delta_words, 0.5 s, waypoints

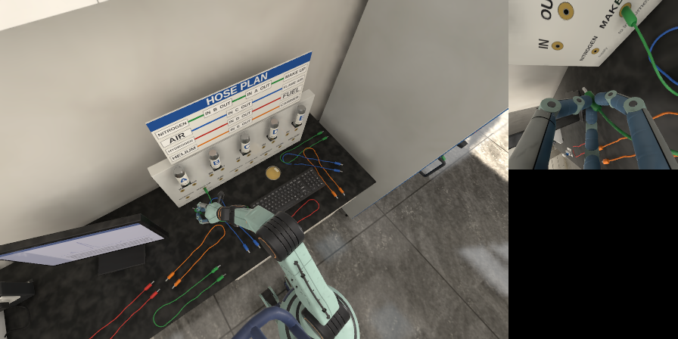R -249 1075 333, -77 59 23, 43 76 -50, 9, tips 0 -11 143, 13 4 144, -13 4 144. Base. Camera 1216, 1 89 46, 100 -1 0

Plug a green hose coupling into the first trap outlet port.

R right 9 up 28 away 42 tipnear 10 cw 17 tipleft 8 close 9t500501499i487498494m513498493 B500500500
